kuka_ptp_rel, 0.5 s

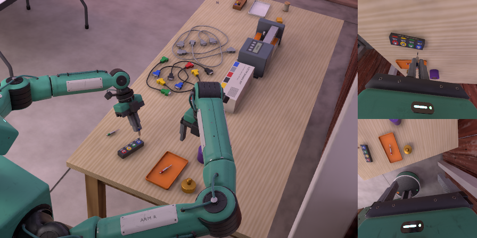R joints 121 51 -106 91 -71 98 -142, 606 -338 328, 0 0 -100, 0 -100 0, 110. L joints 81 13 -83 52 107 -75 -66, 749 1 95, -8 -49 -87, 98 -18 1, 8. Torso joints 590. Camera -363 -778 1396, 65 35 -67, 54 -84 9

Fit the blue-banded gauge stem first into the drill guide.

R: PTP_REL {A1 0.07, A2 -0.05, A3 0.04, A4 -0.07, A5 0.05, A6 0.10, A7 -0.01}
L: PTP_REL {A1 2.78, A2 -2.00, A3 -5.28, A4 -0.63, A5 -1.66, A6 -0.72, A7 2.69}
L: GRIP(0.0)
SET_torso({t1 -1.0})
